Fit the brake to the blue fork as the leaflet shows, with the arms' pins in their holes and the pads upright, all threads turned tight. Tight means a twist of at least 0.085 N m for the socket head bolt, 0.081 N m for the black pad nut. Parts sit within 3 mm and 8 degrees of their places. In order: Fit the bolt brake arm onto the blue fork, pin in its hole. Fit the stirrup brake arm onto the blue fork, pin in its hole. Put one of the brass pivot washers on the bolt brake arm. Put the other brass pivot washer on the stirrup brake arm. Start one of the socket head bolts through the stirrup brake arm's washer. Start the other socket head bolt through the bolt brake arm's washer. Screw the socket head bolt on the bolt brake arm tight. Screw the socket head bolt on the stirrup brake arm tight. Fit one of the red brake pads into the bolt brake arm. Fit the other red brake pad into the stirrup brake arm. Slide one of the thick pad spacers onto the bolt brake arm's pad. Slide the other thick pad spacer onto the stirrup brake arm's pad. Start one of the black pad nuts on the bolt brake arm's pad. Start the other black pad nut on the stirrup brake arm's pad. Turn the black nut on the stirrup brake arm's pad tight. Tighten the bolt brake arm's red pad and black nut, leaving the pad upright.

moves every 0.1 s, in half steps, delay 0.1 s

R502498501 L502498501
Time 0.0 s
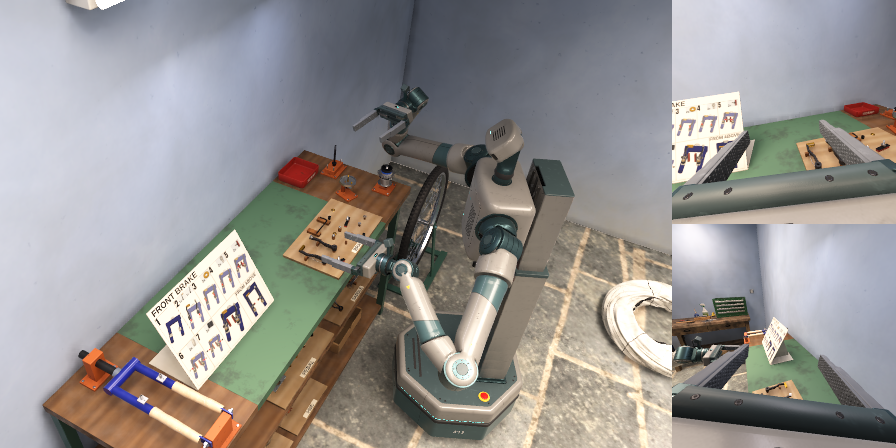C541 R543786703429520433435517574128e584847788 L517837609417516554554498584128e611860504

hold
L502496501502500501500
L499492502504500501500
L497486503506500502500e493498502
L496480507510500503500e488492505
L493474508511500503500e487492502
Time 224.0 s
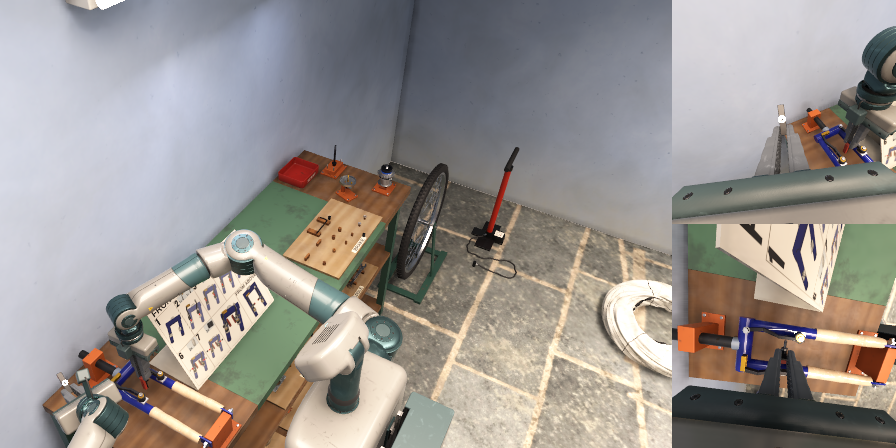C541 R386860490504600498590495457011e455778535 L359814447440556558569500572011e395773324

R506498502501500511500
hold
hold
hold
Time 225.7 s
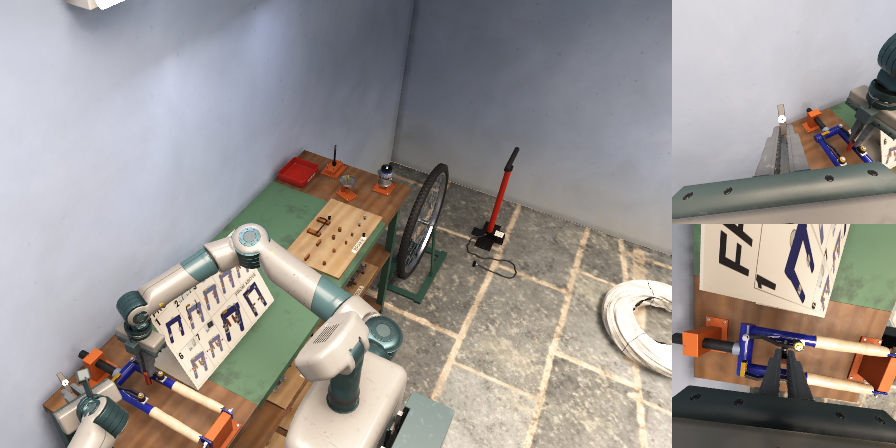C541 R388861494499600498590500457011e459777541 L360814447440556558569500572011e395773324

hold
hold
R504498501500500500510
R504498501499500502508
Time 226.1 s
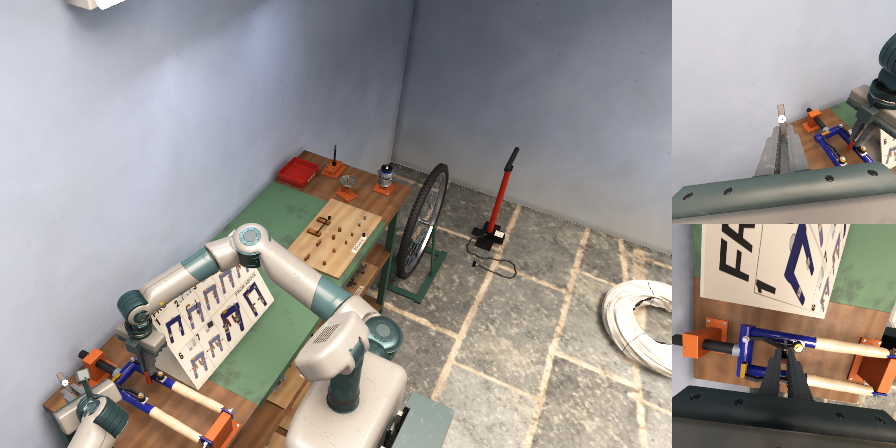C541 R388861495499600498590500457012e460777541 L359814447440556558569500572011e395773324

hold
hold
R502484501500500500500e496490493 L507502504502496492500
R502458501 L511510512504490478500
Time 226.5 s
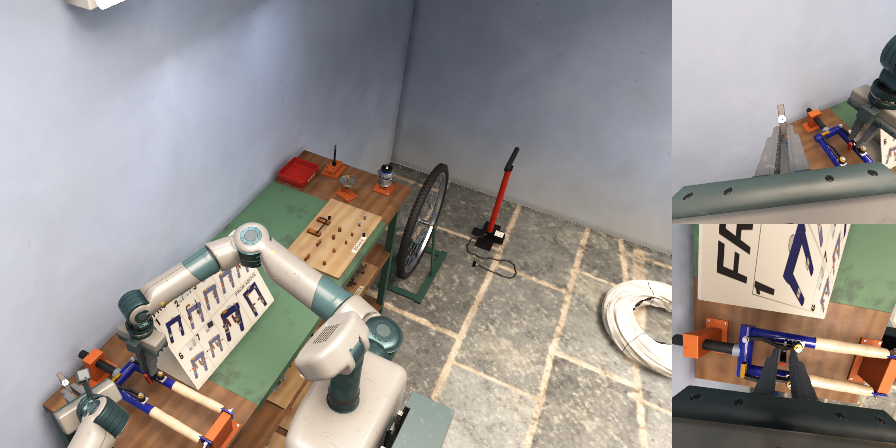C541 R388860495498600498590501457019e460777542 L360814447440556557569500572011e395773324

R502430501 L516522522506482460500
R504408501 L524532532510476440500
R505388504 L530538540512470426500e478490558
R505368504500498500500 L534542546514466419500
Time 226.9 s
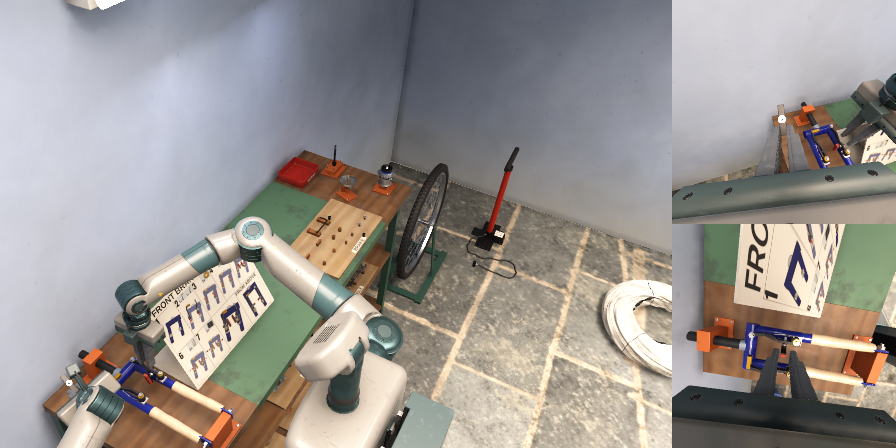C541 R388849495498600498590501457019e461771541 L362818451450568554559480579011e393772328

R511362514507486504500 L537542549515464417500
R517370532520466510500 L537540549515464415500
R525398556535446517500 L539540549515464415500
R531430572544432522500 L539536551515464415500
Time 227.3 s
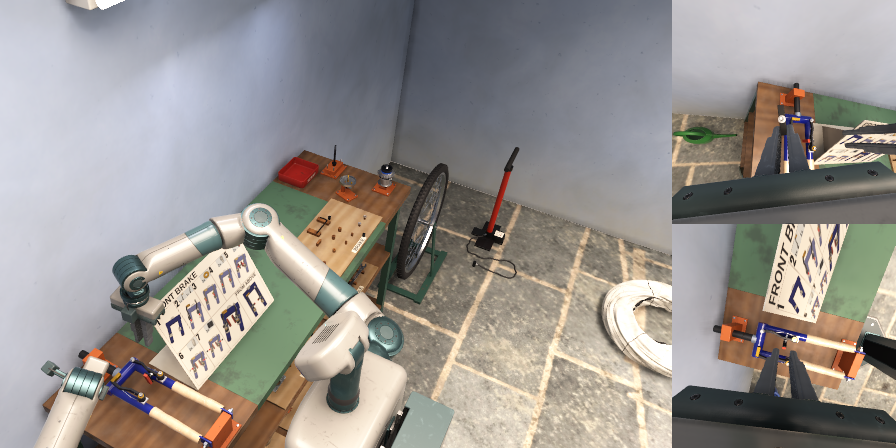C541 R390827498494600504595507468019e465758540 L368826459477582553523452585011e389773338

R533458579547426525500 L539536551515464417500
R533476579547424525500 L538532553515464417500
R529484576549422525500 L536532553515464415500e485562529
R528486573549422523500 L536528555517462415500
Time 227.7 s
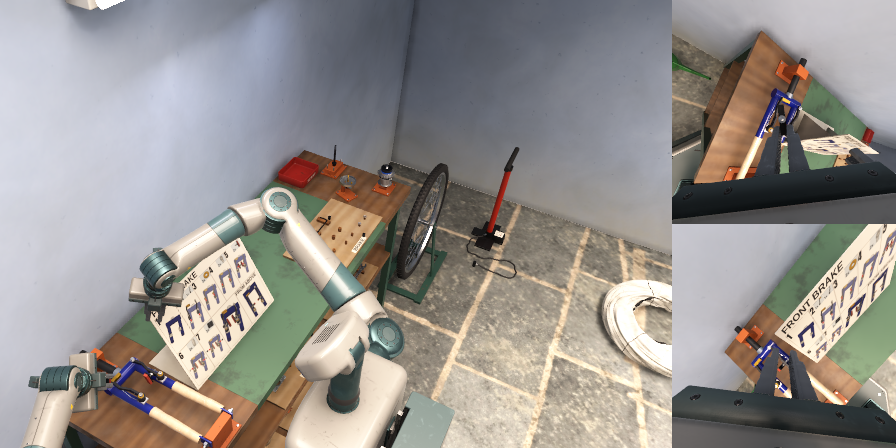C541 R395819511474593524596523515019e476750548 L374832468508581558477445580011e386781345

R529486569549422523500 L534528554517462415500
R530486567547422525500e603514573 L534528554515462415500
R530484566547422525500e614526578 L532530553515464415500
R530486566547422525500e626538580 L529532555515464415500
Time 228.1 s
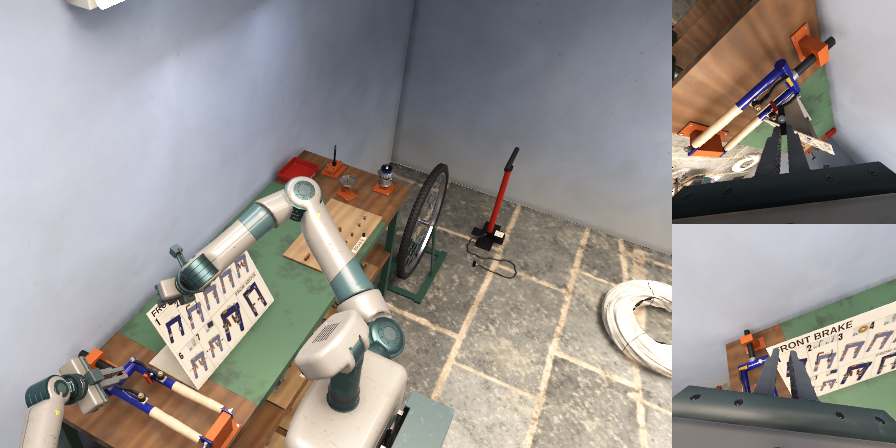C541 R399817523447579531573524564019e492749560 L379838477531565569435461566011e384793349

R532484562547424525500e633550580 L526540552516466419500
R531486555545428524500e635558572 L522556546514468427500
R528488544538438520500e621556557 L517566534512474445500
R521492534529454515500e591546538 L511572520508484467500
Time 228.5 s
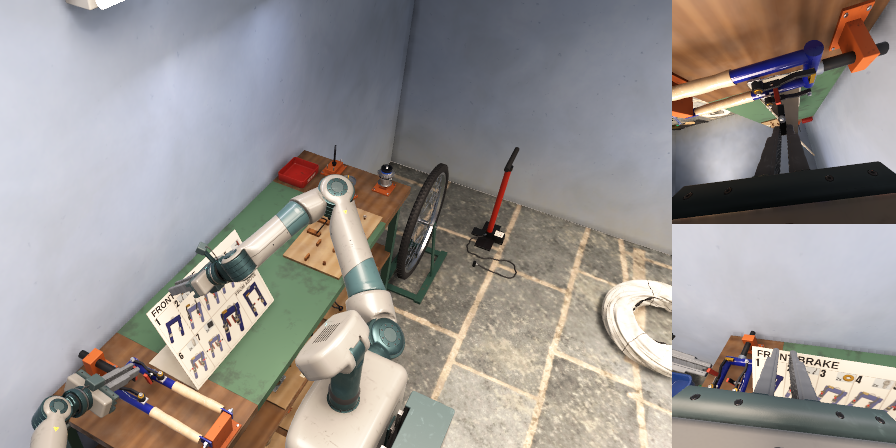C541 R404815534425562522534509593019e515756573 L384846486542541581413494548011e385810351

R513494521518470510500 L505556506
R506496508 L501534498
hold
hold
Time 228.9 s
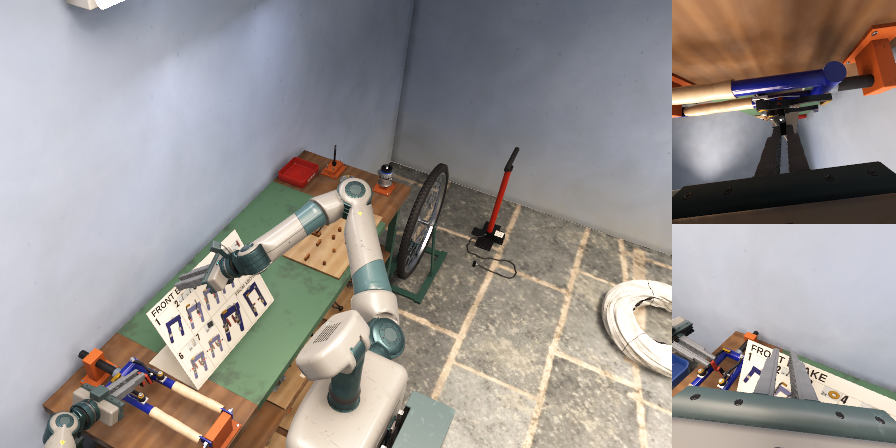C541 R406814538418556514517500599019e528762578 L384855488542535584410501544011e387821352

hold
hold
L502498499
hold
R501498496
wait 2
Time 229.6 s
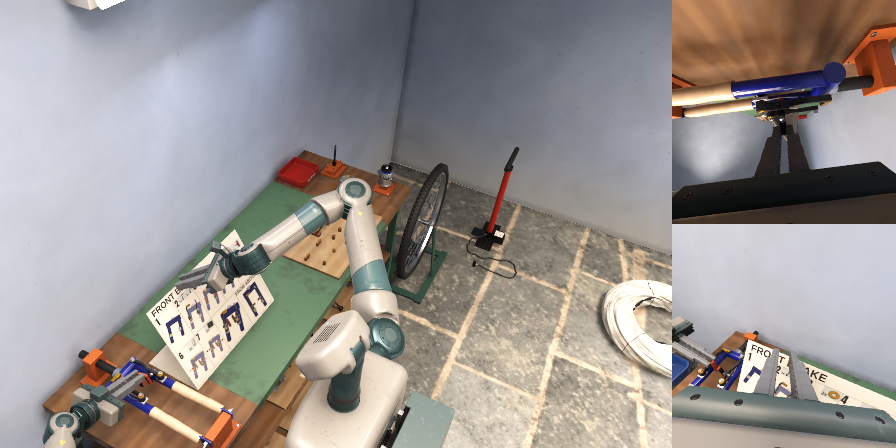C541 R406814538418556514517501598019e528762578 L384855488542535584410501544011e387821352

hold
L507502504499502502500
L510506509
L509512511
L507514506500502500500
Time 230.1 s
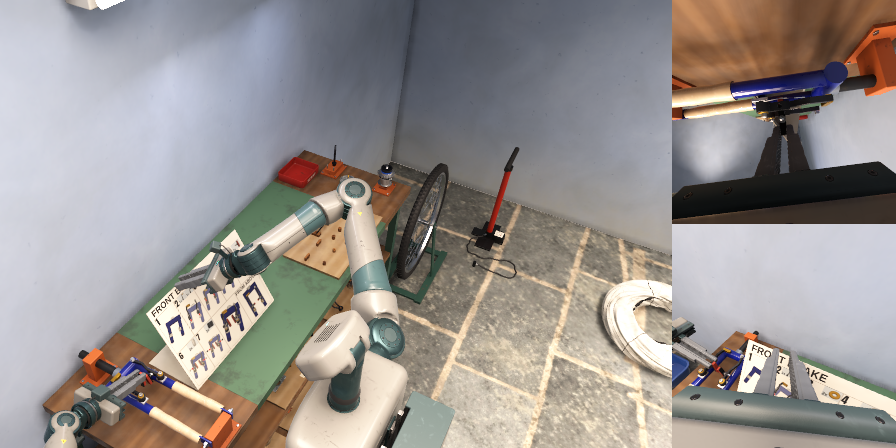C541 R406814537418556514517501598019e528762578 L385856489542536584411500545011e387821353

L504518501
L502518499
L502516499
L501510498
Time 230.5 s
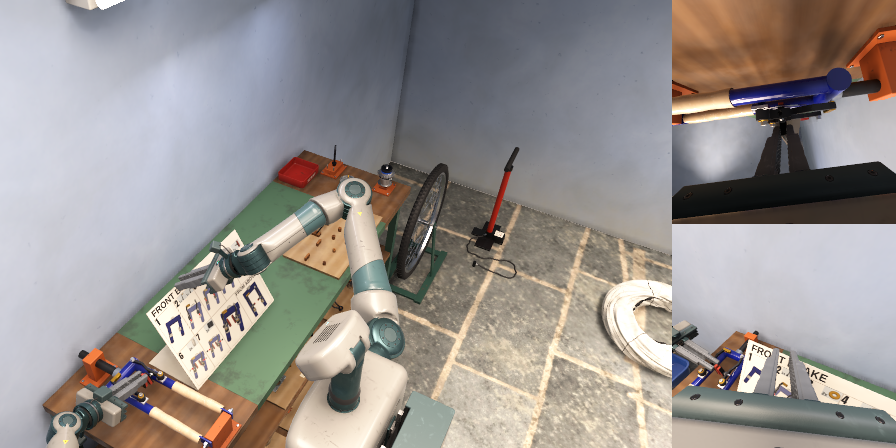C541 R406814537418556514517501598019e528762578 L385859489543535583411501546011e387823354

L501504498
hold
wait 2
L501498496502498499500
L501498496505496497500
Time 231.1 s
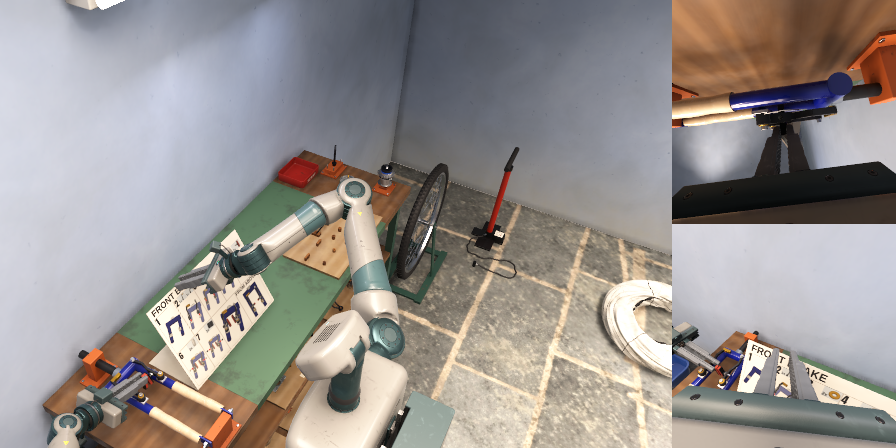C541 R406814537418556514517501598019e528762578 L385860489543535583411501545011e388824354

hold
L501498496504498499500
hold
hold
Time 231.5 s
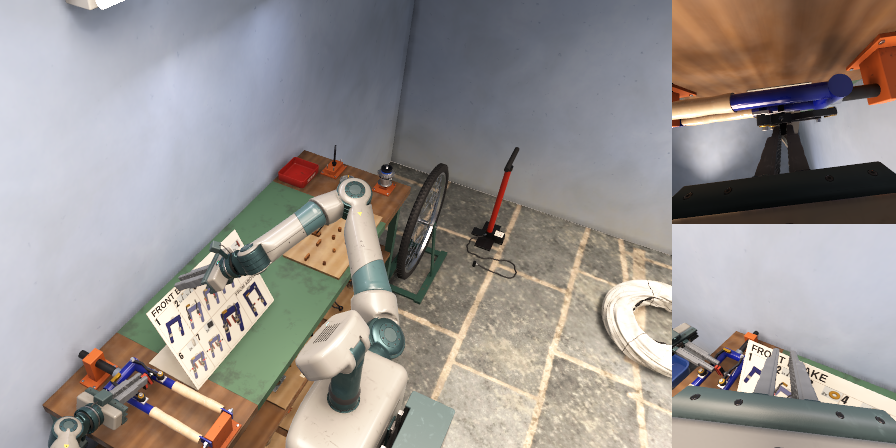C541 R406814537418556514517501598019e528762578 L385860489542533585410501544011e388826353

hold
hold
L502498499498500499500
L501498496
L498498491
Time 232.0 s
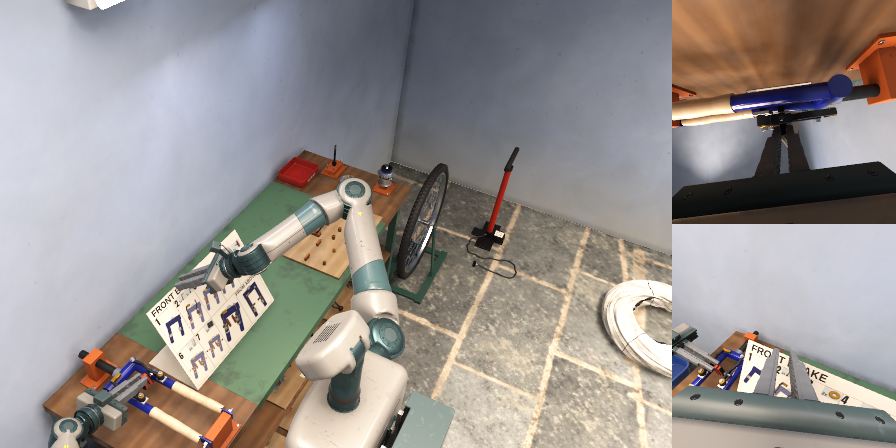C541 R406814537418556514517501598019e528762578 L385860489542533585410501544011e388826353

L496498486
L494498484
L493500481
L493500481
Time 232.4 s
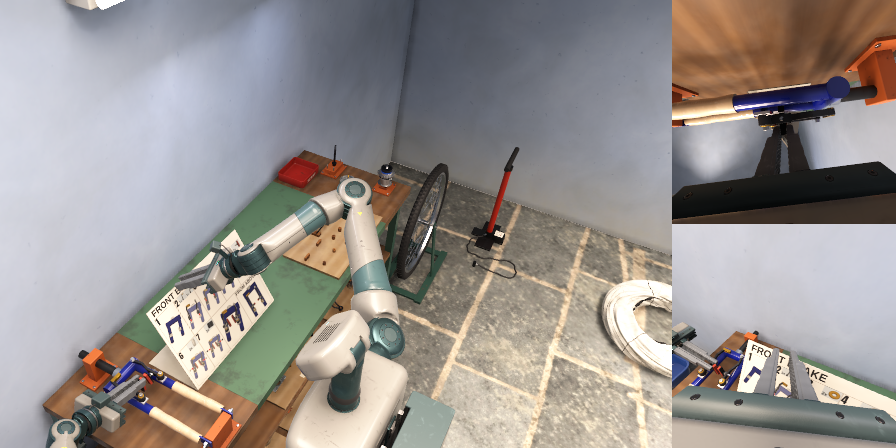C541 R406814537418556514517501598019e528762578 L384860487542533585410501544011e388825352

hold
L498500491
hold
hold
L501500496500500500510
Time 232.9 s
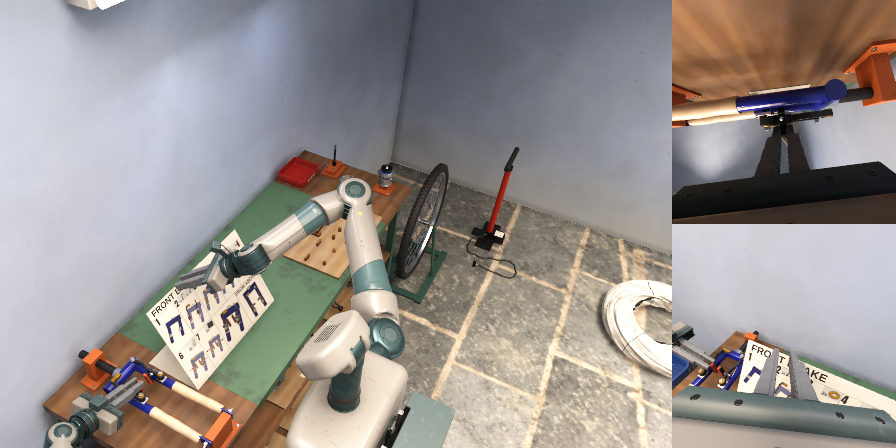C541 R406814537418556514517501598019e528762578 L383860485542533585410501544011e389826350

L501500496500500500508
L501498498
hold
L498484493
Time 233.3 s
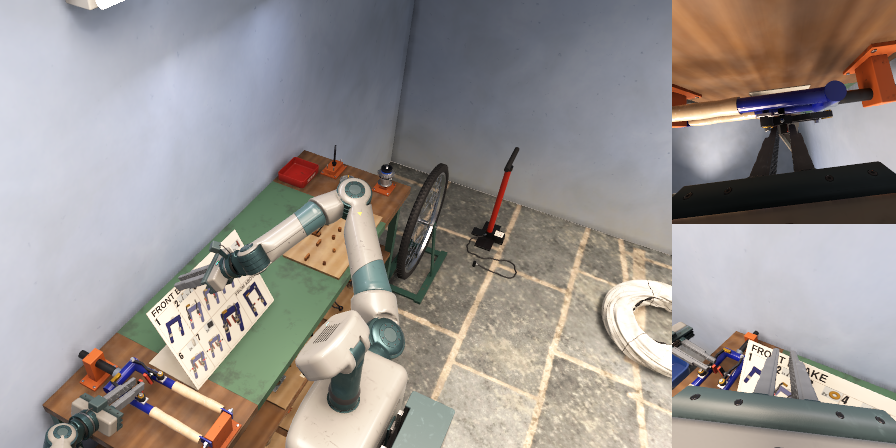C541 R406814537418556514517501598019e528762578 L383861485542533585410501544019e389826350

L492466479
L486444469498504508500
L488430465496508520500
R503498497 L490430466492516539500
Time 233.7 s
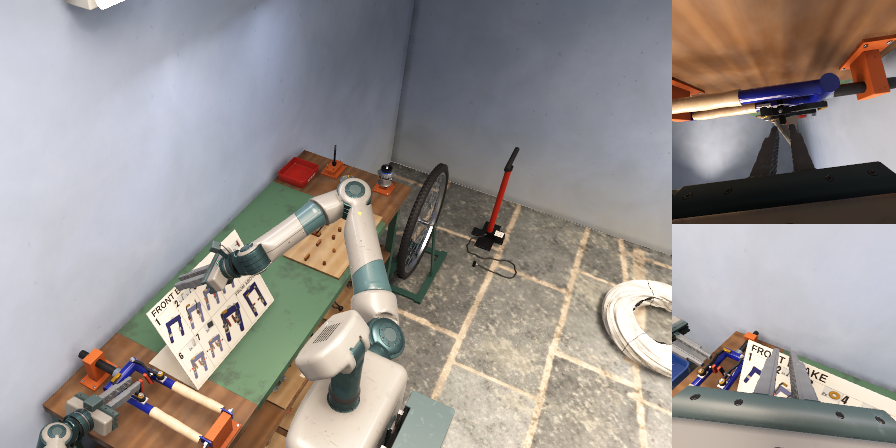C541 R406814537418556514517501598019e528762578 L381855482542534584411499545019e388823348

L488440463490526560500
L486452458488532576500
L482460455486534581500
L480462454483534583500
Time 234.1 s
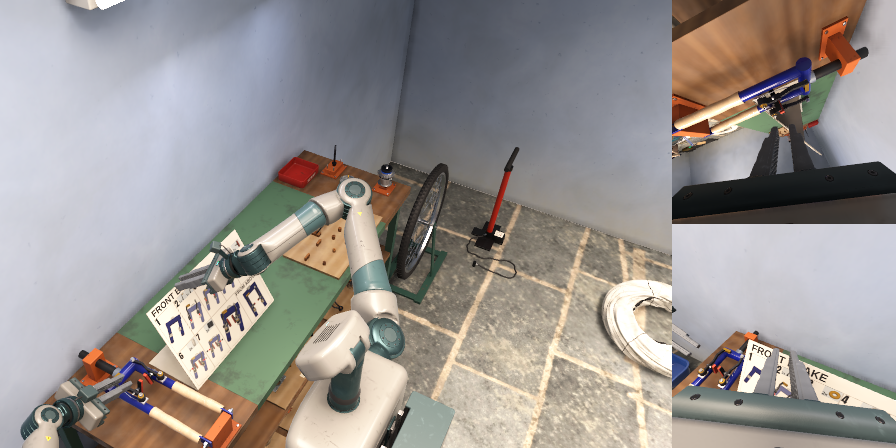C541 R406814537418556514517501598019e528762578 L379845475538553576423472558019e386809345

L478462456483536583500
L475460457483536585500
L473460456485536585500
L473458456485534585500
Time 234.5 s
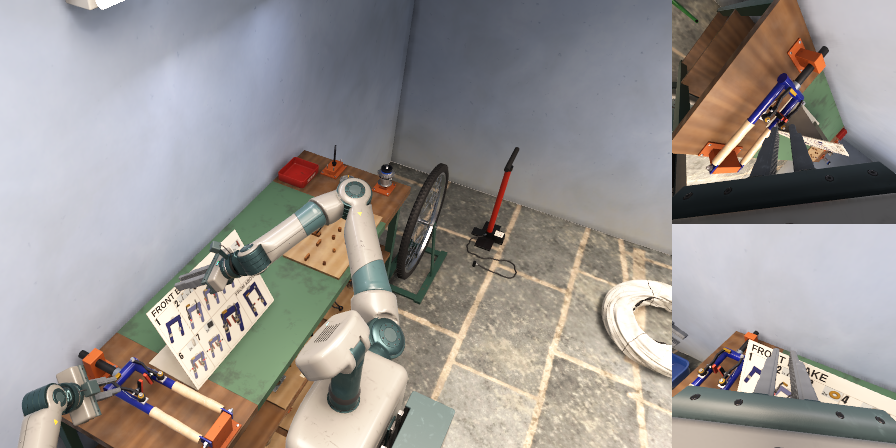C541 R406814537418556514517501598019e528762578 L375839468520574564458448574019e386794343

L473458456485534583500e511434478
L473454456485534583500e513438479
L473454458483534583500e513448477
L472452460483534583500e515454477
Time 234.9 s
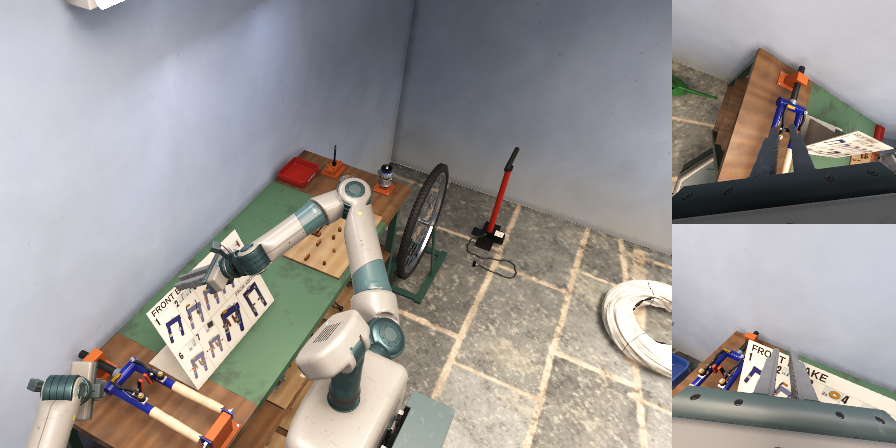C541 R406814537418556514517501598019e528762578 L370832460492583556503444583019e387782339

L472450462485534583500
L472446462485534583500
L474444461485534583500
L477446464486532579500
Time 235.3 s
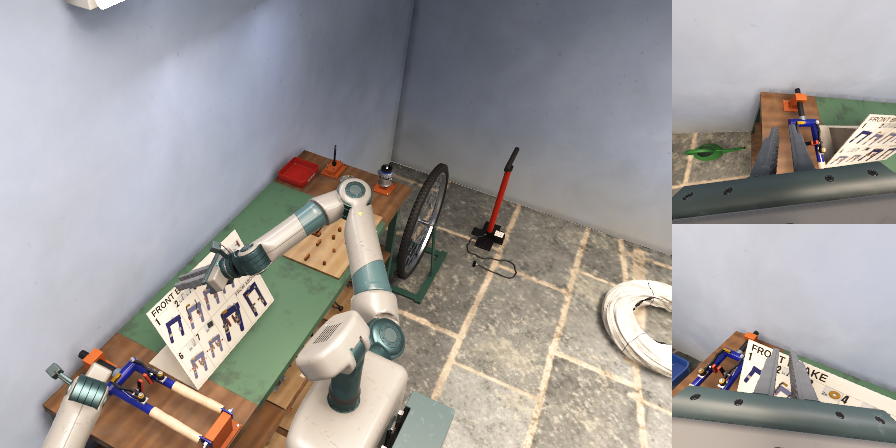C541 R406814537418556514517501598019e528762578 L364823454463576553544464582019e390775334

L480452469487530571500
L484460476489524557500e513502464
L489470482491518543500e510504474
L495480488496510528500e507502485
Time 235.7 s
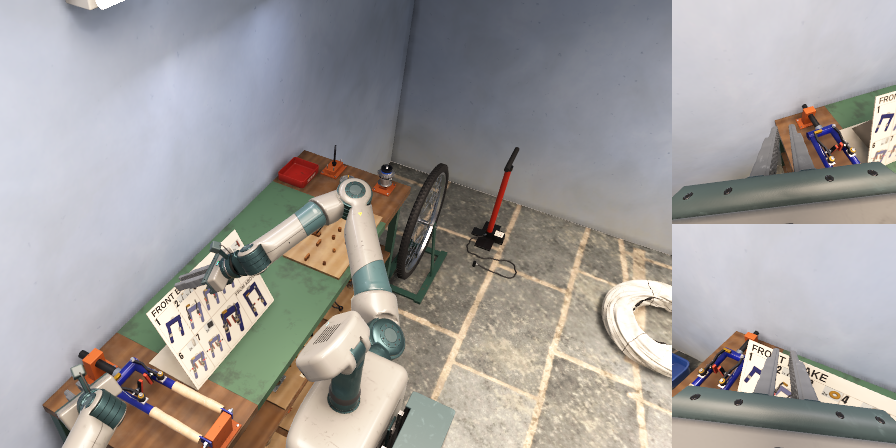C541 R406814537418556514517501598019e528762578 L361815449444561556567493574019e393775327

L500490494
L501494498500502506500
hold
hold
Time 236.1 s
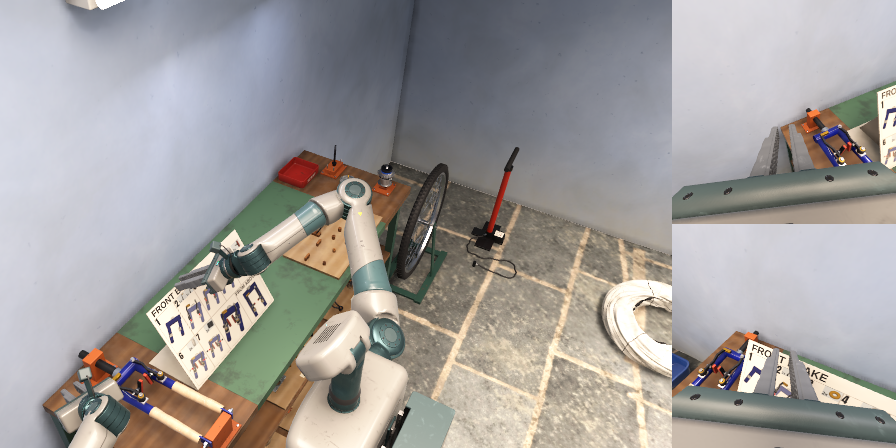C541 R406814537418556514517501598019e528762578 L360814448440556557569500572019e394775324

L502498499
B500497498
B500486491
B499471481
B498457471
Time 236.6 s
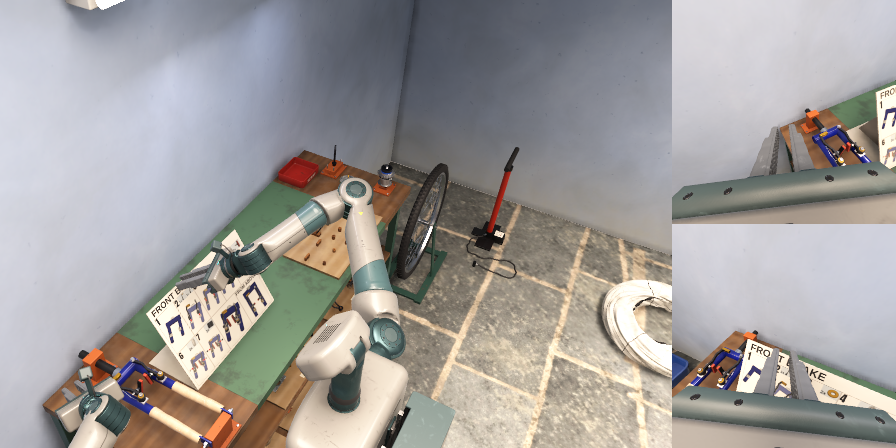C541 R407814539418556515518500598019e530762580 L361814450441556558570500571019e395775327

B498447464
B497440459
B497437458
B497440460
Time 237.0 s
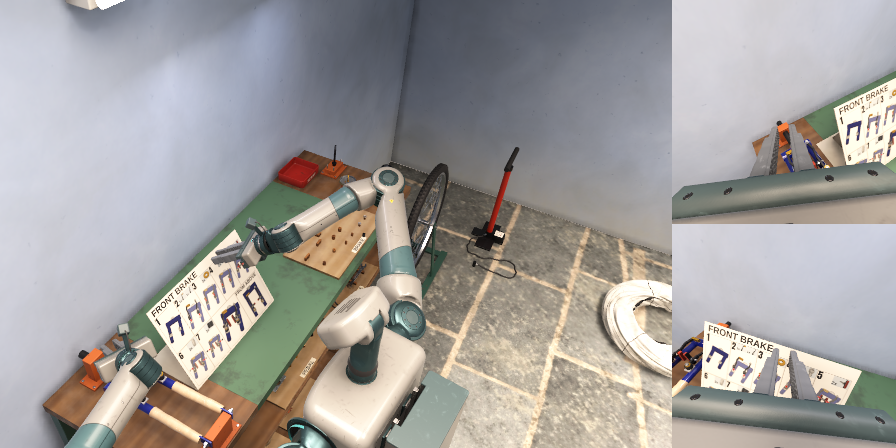C541 R431814570420556523528501596019e557763597 L376814486447556564577500564019e397775359

B498448464
B498458471
B499471480
B499486490
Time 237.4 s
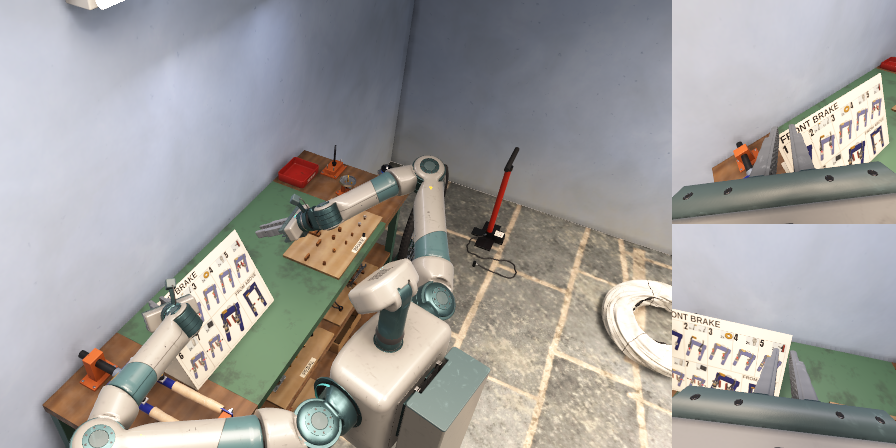C541 R460814599423556531537501593019e587762613 L396813521453556569583501556019e403775392

B501491492
B504483487
B507467478
B509454469
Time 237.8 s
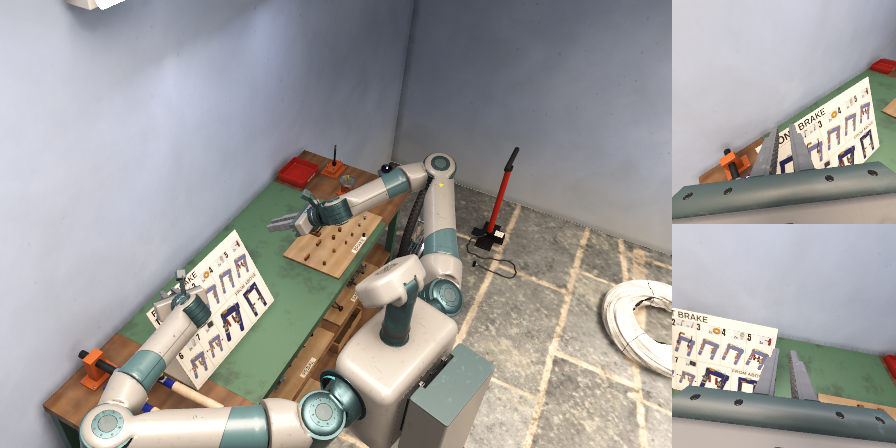C541 R466813604424556534540500592019e595762617 L400814529456556571585500553019e405775402

L519494520498500501500 B511443462
B512439459
B511439459
B510444462
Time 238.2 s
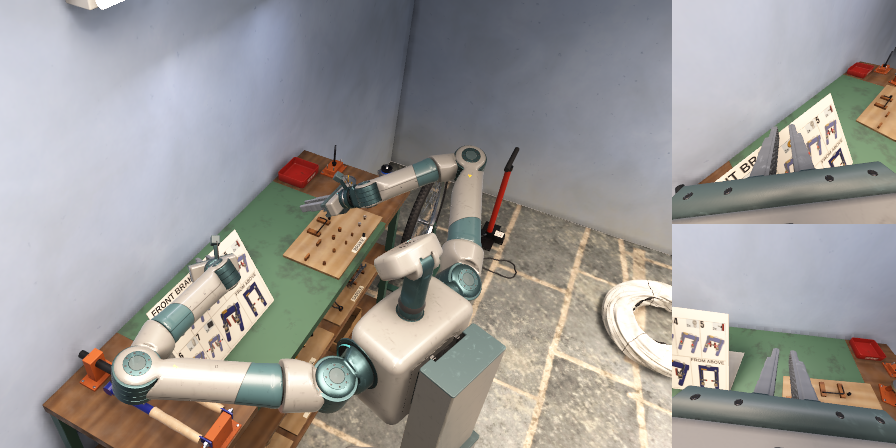C541 R495815635428556541550501587019e624763631 L422814567463556574590501544019e411775438

B509453467
B507465475
B504478484
B502489492
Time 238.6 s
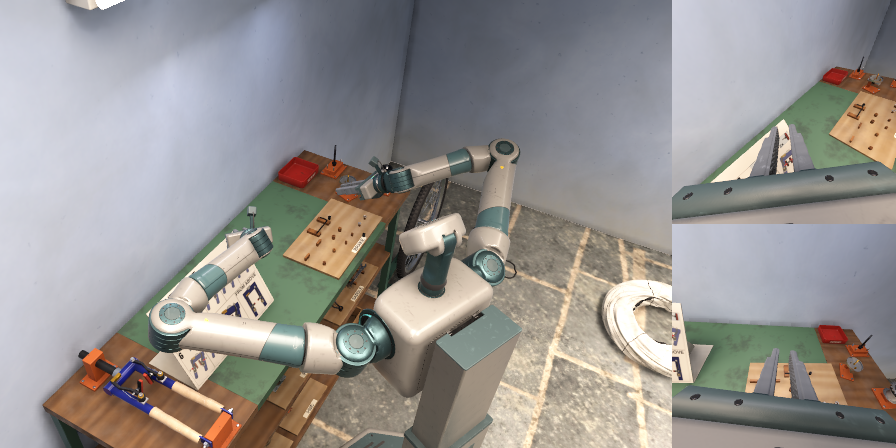C541 R523814657432556547558501582019e650762642 L443813596470556577594501535019e421775469

B505489491
B511478483
B517464473
B521452465
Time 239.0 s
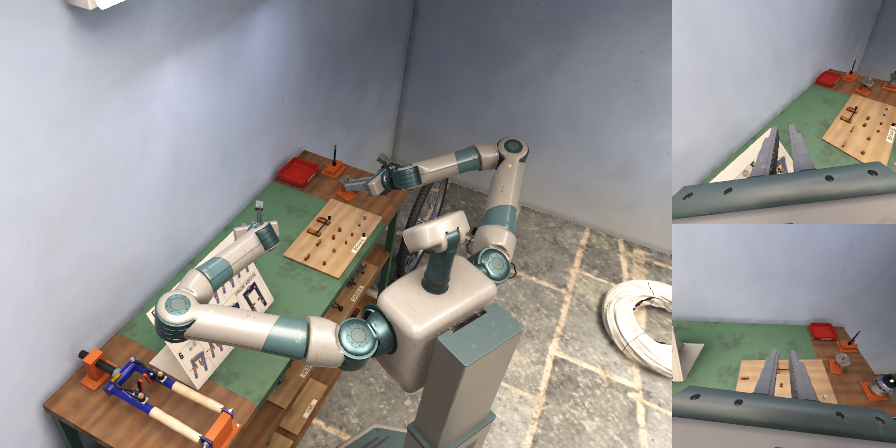C541 R530813662434556550560499580019e658762645 L448813604474555579595499532019e424775480

B524445459
B525442457
B524444458
B521450463
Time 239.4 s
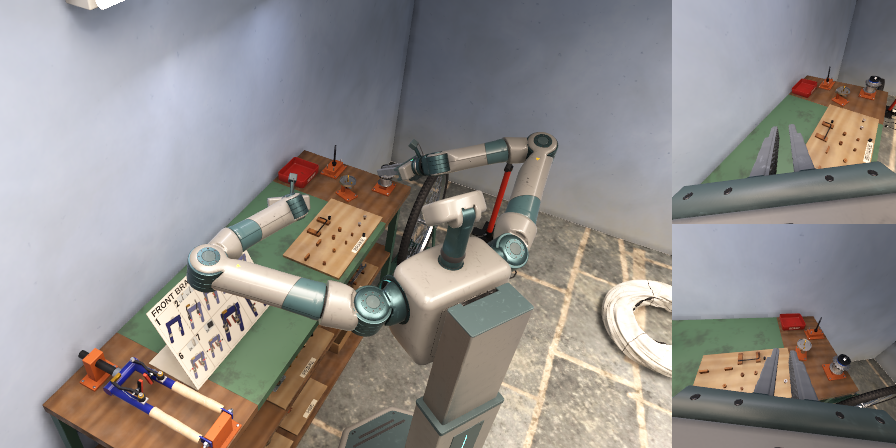C541 R563815691440556557569501572019e687763656 L476814642482556581598500521019e435775519

B517461470
B512473479
B506487489
hold
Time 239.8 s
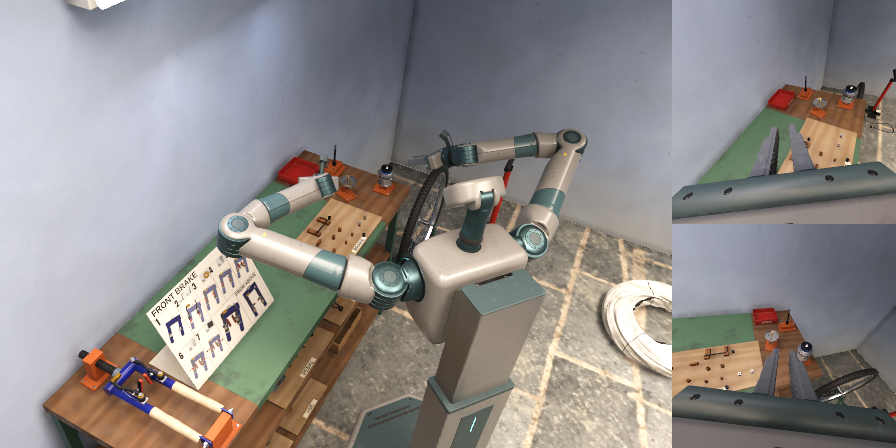C541 R590814708445556562575501566019e710762663 L499814667489556582599501513019e447775548

hold
hold
hold
hold
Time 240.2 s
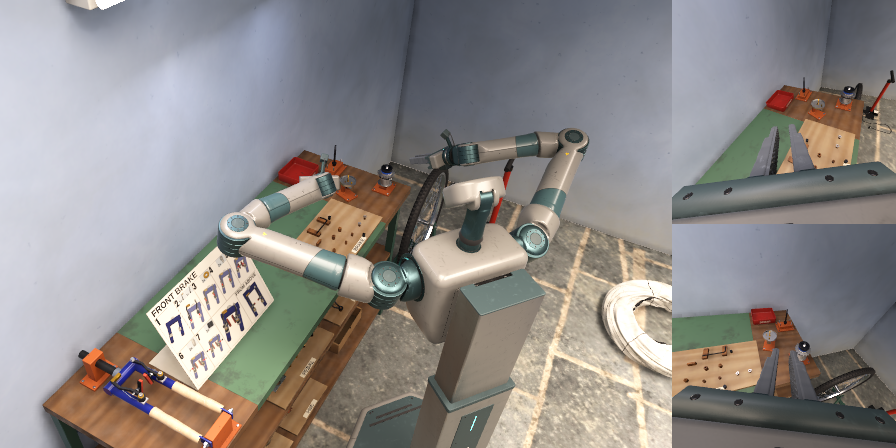C541 R590813707445556563575500566019e711762663 L498814666490556582599500512019e448775549

hold
hold
hold
hold
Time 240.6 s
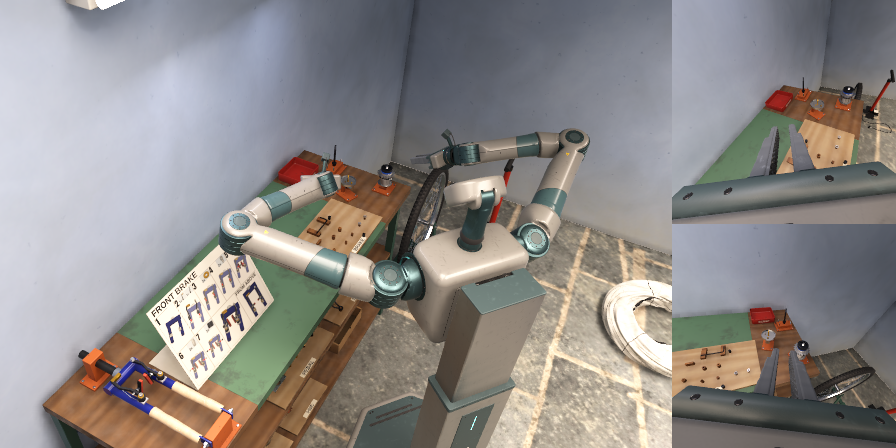C541 R591814708445556562575501566019e712762663 L499814668490556582599500512019e448775550

hold
hold
hold
hold
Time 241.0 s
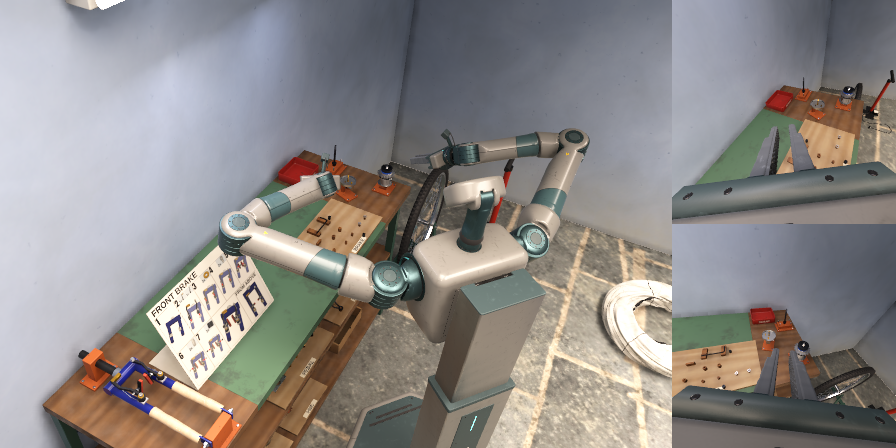C541 R591814708445556562575501566019e711762663 L499814667490556582599500512019e448775550

R501496496e498502499 Le501504502
Re496506499 L501496496
Re499510498 Le502510501
Re499512496 Le504512501
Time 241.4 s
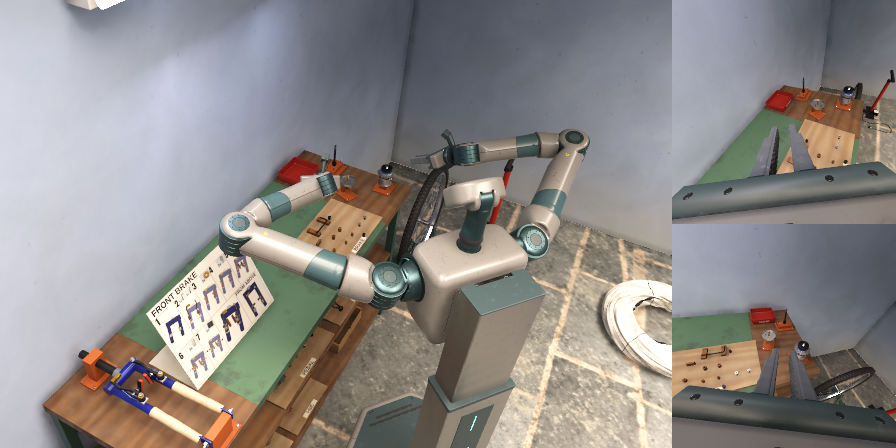C541 R591814708445556562575500566019e712763663 L499814667490556582599500512019e448775550

Re500514494 Le504516501
R501496498e498516493 Le504518501
Re498518491 Le504520501
Re498522491 L501496498e506522500
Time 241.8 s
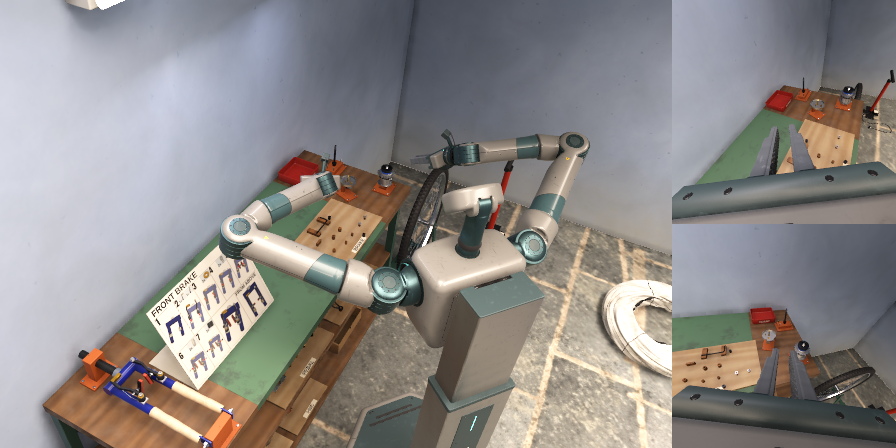C541 R591814708445556562575501566019e712765662 L499814667490556582599500512019e448778549

Re499524489 Le506524500
Re499526489 Le506526500
Re497526489 Le506526502
Re497526489 Le508528502
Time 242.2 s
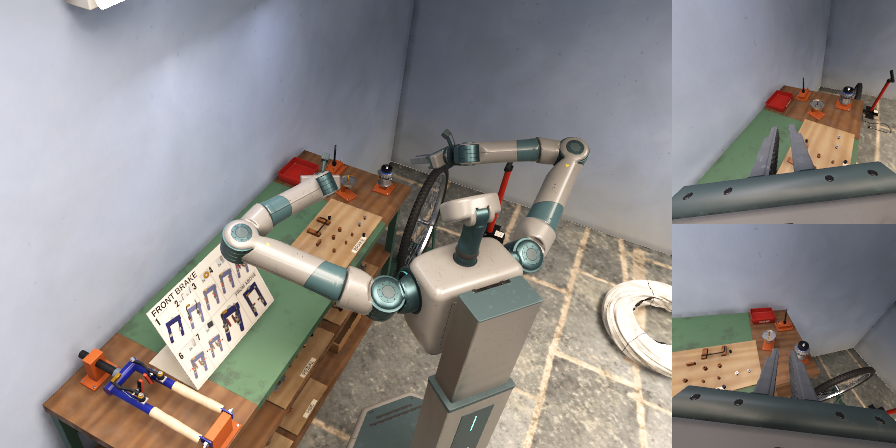C541 R591814708445556562575501566019e712769660 L499813667490556582599500512019e449781549

Re497528489 Le508528502
Re497528489 Le508528502
Re497530491 L501498498e508528502
Re497528491 Le508528502
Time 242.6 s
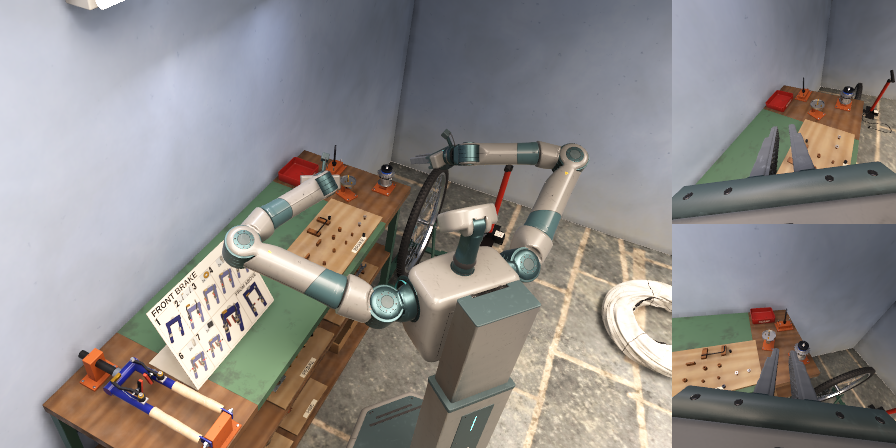C541 R591814708445556562575500566019e712773657 L499813667490556582599500512019e450786548

Re497530491 Le508528502
Re495530490 Le510528503
Re494528492 Le510526503
R501498498e494524492 Le507524504
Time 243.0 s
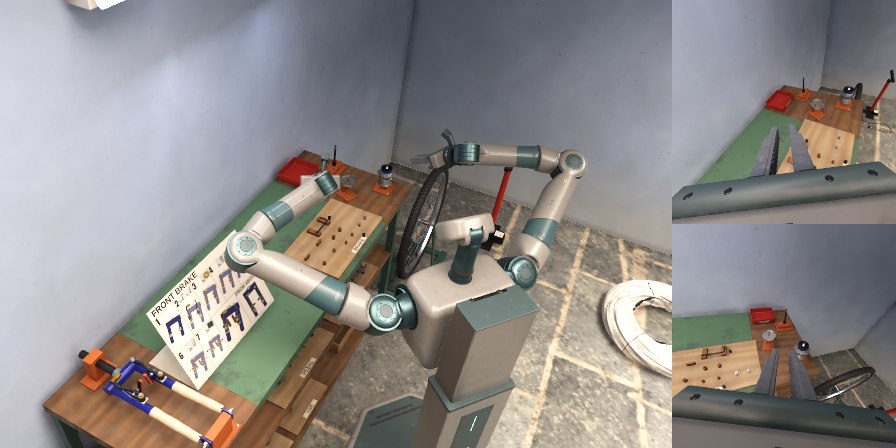C541 R591814708445556562575501566019e712778655 L499813667490556582599500512019e452791548

R501498498e495520494 L501498498e505520504
Re495516496 Le505516504
L501500498
hold
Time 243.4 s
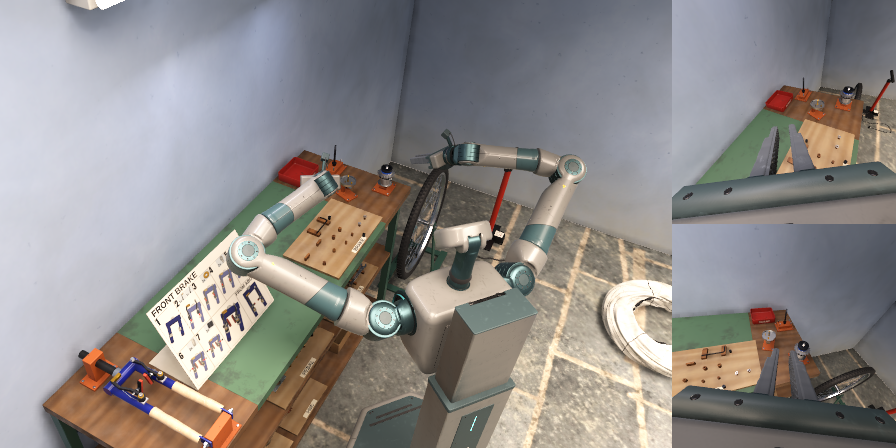C541 R591814708445556562575500566019e712782654 L499813667490556582599500512019e453794548

hold
hold
L502502499
L514516508492496498500
L530534519483492495500
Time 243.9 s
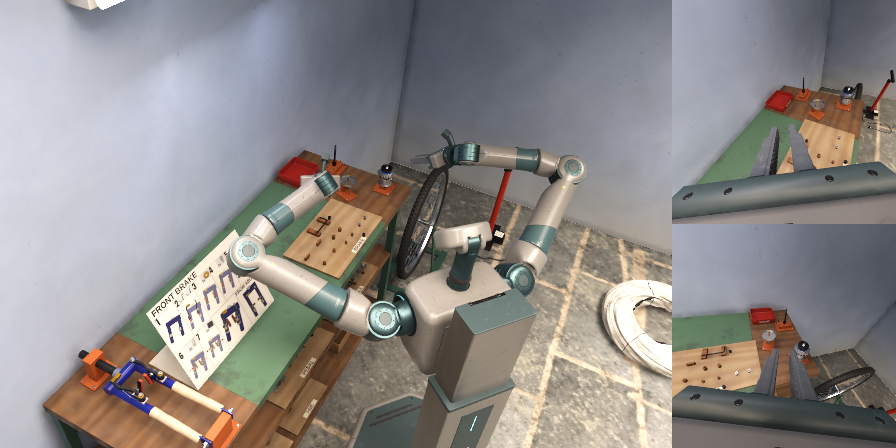C541 R591814708445556562575500566019e712782654 L499814667490556582599500512019e453795548

L552560535470486489500
L567580547460482486503
L581596556451478481500
L587604558448476480500e592480653
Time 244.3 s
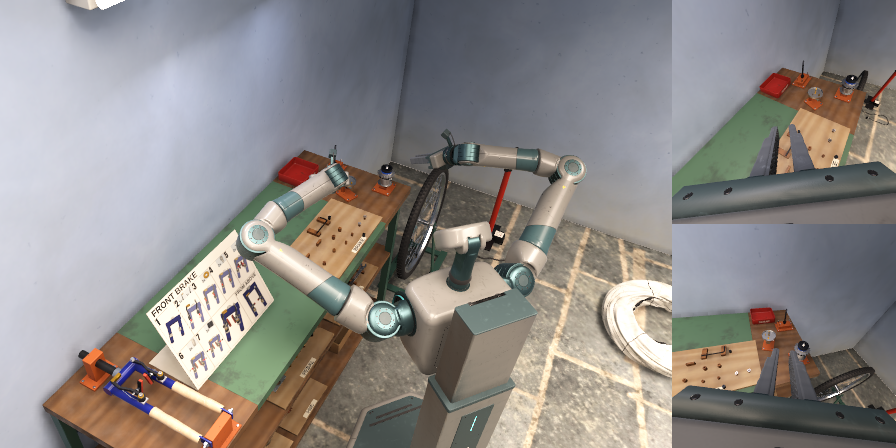C541 R591814708445556563576500566019e712782654 L508824674488571570598496520022e458791561

L591606559445474481500
L591604557447474482500
L593602557447474482500
L594602555448476480503
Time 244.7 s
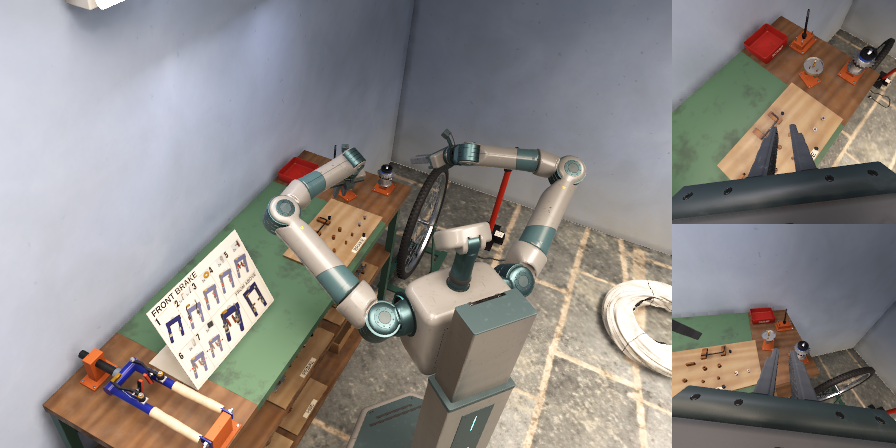C541 R591814708445556563576501566019e711783653 L523843684489591541593495537022e475789587

L592602555449476481500
L587602551451478481500
L571602542462480487500
L552598528472486489500
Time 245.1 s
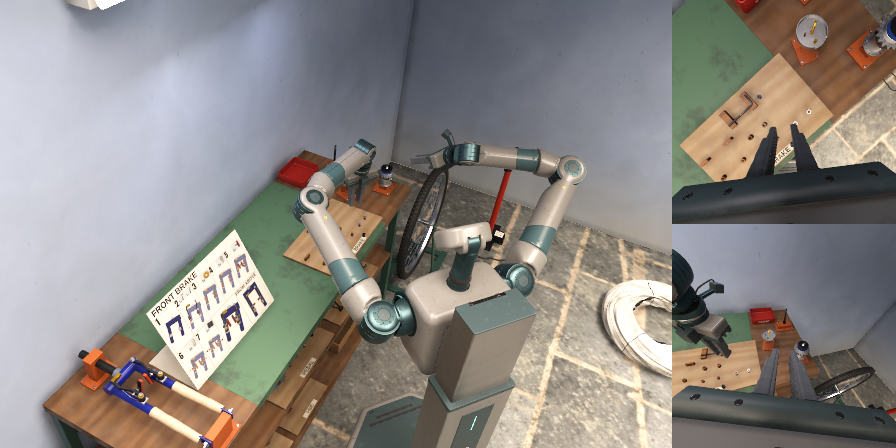C541 R591814708445556562576501566019e712783653 L539861694496599509586498551025e496798611

L527588514
L509572505
R497498495 L500546500
L499522498
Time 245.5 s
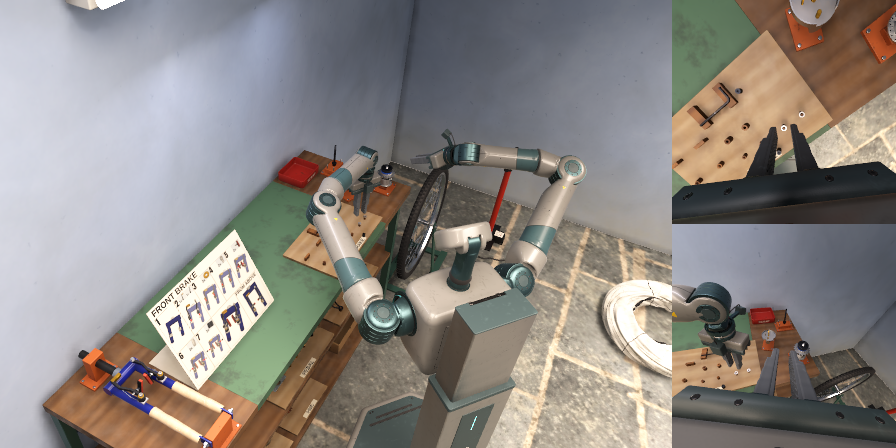C541 R591814708445556562575501566019e711783653 L544876697499600500584501555025e507809620

L499504498
L499500498500500500500
L499498498
hold
